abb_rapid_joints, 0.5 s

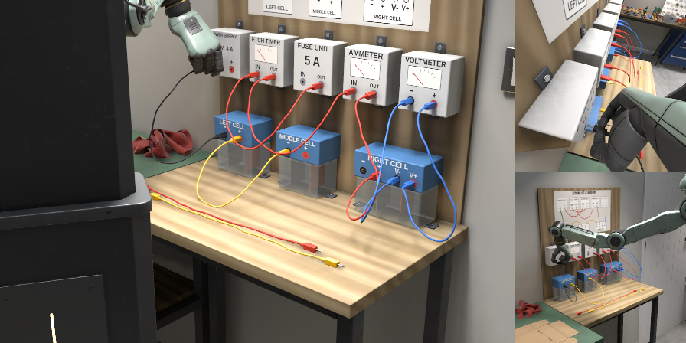R joints 24 60 45 -24 -102 136, 738 -392 261, 46 -17 -87, -84 -39 -37, 0, tips 23 42 129, 24 68 131, 8 55 76, -14 52 67. Torso joints 758. Base. Camera -955 -41 592, 91 -26 -33, -27 -96 0
MoveAbsJ [23.8,59.8,44.6,-23.8,-101.9,136.3], vmax, fine, tool0;
g_MoveTo 0.5;
Set_thumb [23.0,41.5,128.7];
Set_index [24.4,67.5,131.4];
Set_middle [8.2,54.7,75.6];
Set_ring [-13.8,52.1,66.6];
Set_torso [757.5];
Set_base [0.0,0.0,0.0];

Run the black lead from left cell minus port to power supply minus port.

MoveAbsJ [24.3,62.2,39.5,-23.5,-99.2,137.0], vmax, fine, tool0;
g_MoveTo 0.3;
Set_thumb [25.1,50.3,125.1];
Set_index [26.1,57.6,125.8];
Set_middle [8.2,54.4,75.0];
Set_ring [-13.8,51.6,67.4];
Set_base [-0.1,0.0,0.0];
